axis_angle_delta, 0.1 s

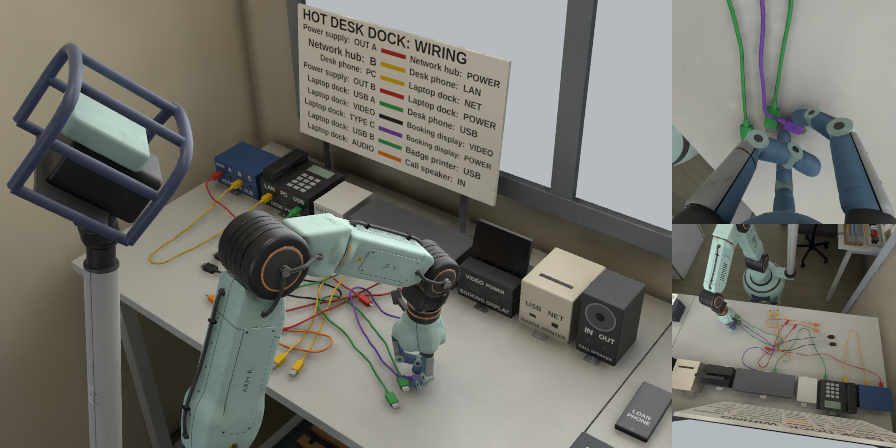R 401 -64 21, -8 12 -99, 57 -81 -14, 28, tips 0 29 102, 17 9 147, -16 9 147. Base. Camera -501 -759 1179, 59 56 -58, 65 -76 -7

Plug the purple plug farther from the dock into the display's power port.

position: 0.0 -0.1 -0.2; rotation: -0.35 -0.03 -0.94 1.0; gripper: 2.8; thumb: 0.0 0.0 -0.1; index: -0.1 0.0 0.0; middle: 0.0 -0.1 0.0
base: 0.0 0.0 0.0
